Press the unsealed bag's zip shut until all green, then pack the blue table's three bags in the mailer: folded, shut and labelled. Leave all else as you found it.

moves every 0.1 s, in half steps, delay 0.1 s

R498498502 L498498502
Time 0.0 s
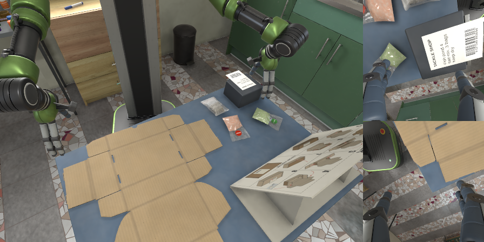C550 R409635348500600500515500401126t500425646i512574647m488574647e400548411 L583635416500600500485500599126t500575645i512426647m488426647e524556455

R498500502 L498500502
Re502482489 Le505486495
Re503466481 Le509474492
Re504452475 Le511462490
Re504450475 L498498502e511462490
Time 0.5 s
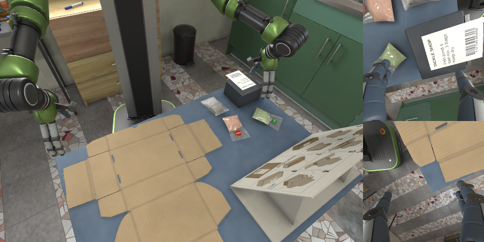C550 R409635348500600500515500401126t500425646i512574647m488574647e400546410 L583635416500600500485500599126t500575645i512426647m488426647e524554454

R498498502e503458479 Le509468491
Re502474486
hold
hold
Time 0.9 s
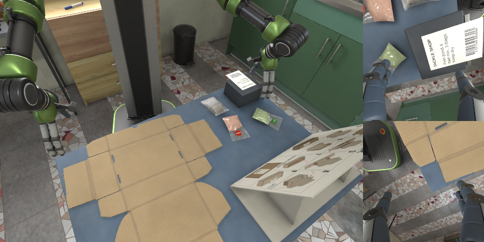C550 R409635348500600500515500401126t500425646i512574647m488574647e401539407 L583635417500600500485500599126t500575645i512426647m488426647e526549453

hold
R502484488485500496500t500507500i500493500m500493500 L509482492490506489500t500495500i500505500m500505500
R503468479471500495500t500512500i500488500m500488500 L518466485481512483500
R506450487467500495500t500511500i500489500m500489500 L512450484477512483500t500495500i500505500m500505500
R508442511471500497500t500511499i500490499m500490499 L497444492476506492500t500496500i500504500m500504500
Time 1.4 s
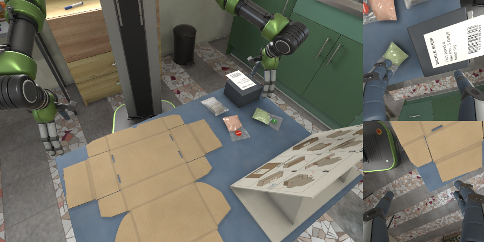C550 R410633346501600494515494401118t500432646i512567647m488567647e400541411 L585633415504600496487505599124t500571646i512430647m488430647e523550455

R517452542469500497500t500511500i500489500m500489500 L475456496471498499500t500495500i500505500m500505500
R527470565463500494500t500511500i500489500m500489500 L458474493466494503500t500496500i500504500m500504500
R531484580456500493500t500503500i500497500m500497500 L441492487466492505500t500496500i500504500m500504500
R534486584454498491500t500515500i500489500m500489500 L426500484470494505500t500496500i500504500m500504500
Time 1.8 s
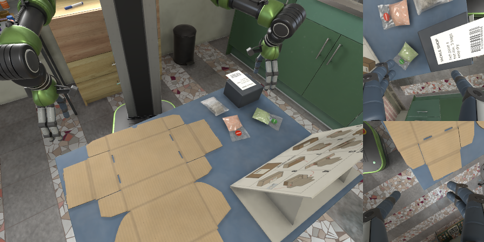C550 R413625350503597475515475404091t500445646i512553647m488553647e398550430 L582626413507598480489521597113t500566646i512436647m488436647e516552462

R534488582454496493500t500501500i500499500m500499500 L407506477478496504500t500496500i500504500m500504500
R535488577457494495500t500515499i500488500m500488500 L394510471t500496500i500504500m500504500
R533492568463488496500t500497500i500501500m500501500 L390514469t500496500i500504500m500504500
R533494555469478499500i500501500m500501500 L400514472t500496500i500504500m500504500
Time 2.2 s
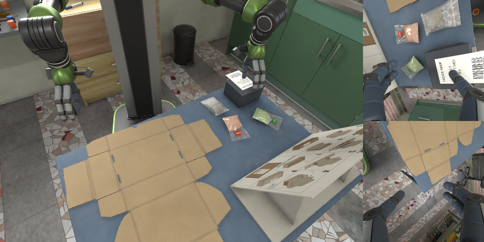C550 R419623363508587451515450415077t500454646i512547647m488547647e393554457 L568627409506594467485534593104t500561646i512440647m488440647e506554470

R535498539476468504500t500494500 L432510483t500496500i500504500m500504500
R537502528484458511500 L466504491t500496500i500504500m500504500
R539504516490450516500 Lt500496500i500504500m500504500
R540506508497444521500 Lt500496500i500504500m500504500
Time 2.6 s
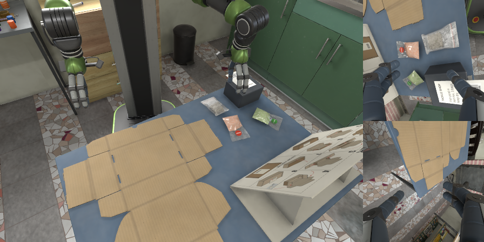C550 R425622370515578440528438427079t500451646i512548647m488548647e388553469 L555628405506594467485534593094t500556646i512445647m488445647e502554474

R539506502500440522500 Lt500496500i500504500m500504500
R539508502502440522500 Lt500496500i500505500m500505500
R539508502502438522500 Lt500496500i500505500m500505500
R537508502502438522500 Lt500496500i500505500m500505500
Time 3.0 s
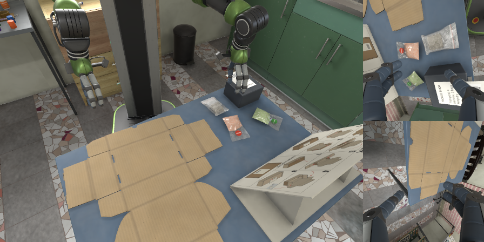C550 R432623371525580446558443442080t500451646i512548647m488548647e388553466 L555629405505594466485534593085t500551646i512450647m488450647e502554474

R538506500500438524500 Lt500496500i500505500m500505500
R538506500500440524500 Lt500496500i500505500m500505500
R540506500500440524500 Lt500496500i500505500m500505500
R540506500500440522500 Lt500496500i500505500m500505500
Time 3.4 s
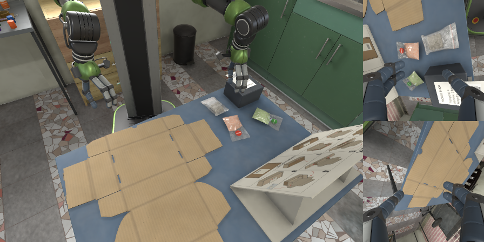C550 R439625371531584456582453468080t500451646i512548647m488548647e390554462 L555629405505594466485534593075t500547646i512455647m488455647e502554474

R538506500500438522500 Lt500495500i500505500m500505500
R538508500500438522500 Lt500495500i500505500m500505500
R538508500500440522500 Lt500495500i500505500m500505500
R540508500502440522500 Lt500495500i500505500m500505500
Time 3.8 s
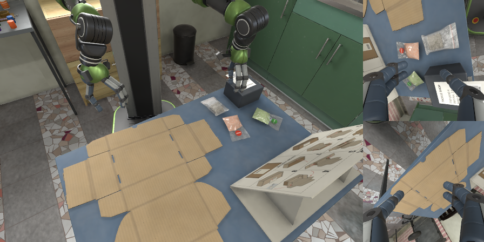C550 R445626371533589468594465500080t500451646i512548647m488548647e393554457 L555629405505594466485534593064t500542646i512461647m488461647e502554474

R541506501502440524500 Lt500495500i500505500m500505500
R540506500500438524500 Lt500495500i500505500m500505500
R541506501500438522500 Lt500495500i500505500m500505500
R540506500500440522500 Lt500495500i500505500m500505500
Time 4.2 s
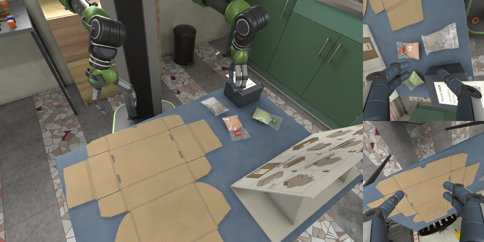C550 R452628371530593480592478533080t500451646i512548647m488548647e397554452 L555629405505594466485534593052t500536646i512467647m488467647e502554474

R541506501500440522500 Lt500495500i500505500m500505500
R541506501500440522500 Lt500494500i500505500m500505500
R543508501500438522500 Lt500494500i500505500m500505500
R543508501500438522500 Lt500494500i500505500m500505500
